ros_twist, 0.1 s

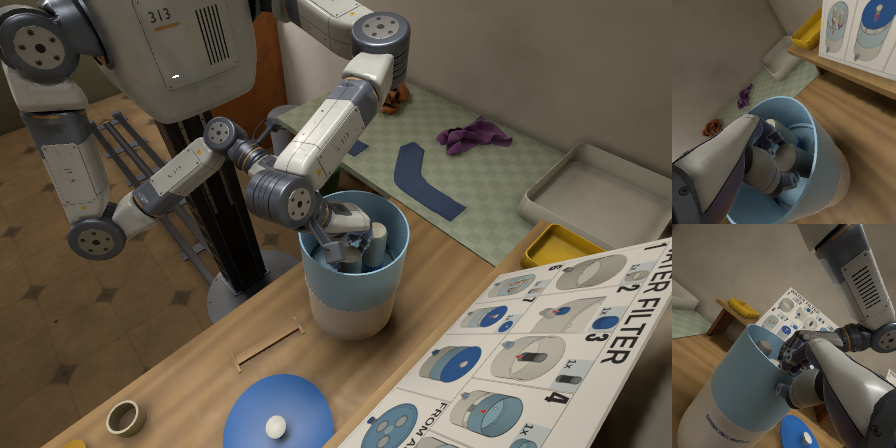R 407 20 267, 56 10 -82, 81 15 57, 0, tips 15 39 124, 24 55 126, 7 53 125, -10 43 56, -22 42 51. L 535 2 257, 0 0 -100, -15 -99 0, 25, tips 15 -18 124, 15 -73 125, 6 -43 71, -10 -41 62, -21 -39 56. Base. Camera 803 -268 781, -49 44 -75, 68 73 -2

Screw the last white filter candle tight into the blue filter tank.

right_twist: {linear: {x: 0.000, y: 0.000, z: 0.000}, angular: {x: 0.00, y: 0.00, z: 0.00}}
right_gripper: {position: 0.000}
right_thumb: {thumb_x: 0.000, thumb_y: 0.000, thumb_z: 0.000}
right_index: {index_x: 0.000, index_y: 0.000, index_z: 0.000}
right_middle: {middle_x: 0.000, middle_y: 0.000, middle_z: 0.000}
right_ring: {ring_x: 0.000, ring_y: 0.000, ring_z: 0.000}
right_little: {little_x: 0.000, little_y: 0.000, little_z: 0.000}
left_twist: {linear: {x: 0.004, y: 0.002, z: 0.001}, angular: {x: 0.01, y: 0.01, z: -1.47}}
left_gripper: {position: 0.010}
left_thumb: {thumb_x: 0.000, thumb_y: 0.000, thumb_z: 0.000}
left_index: {index_x: 0.000, index_y: 0.000, index_z: 0.000}
left_middle: {middle_x: 0.000, middle_y: 0.000, middle_z: 0.000}
left_ring: {ring_x: 0.000, ring_y: 0.000, ring_z: 0.000}
left_little: {little_x: 0.001, little_y: -0.010, little_z: -0.008}
cmd_vel: {linear: {x: 0.000, y: 0.000}, angular: {z: 0.00}}
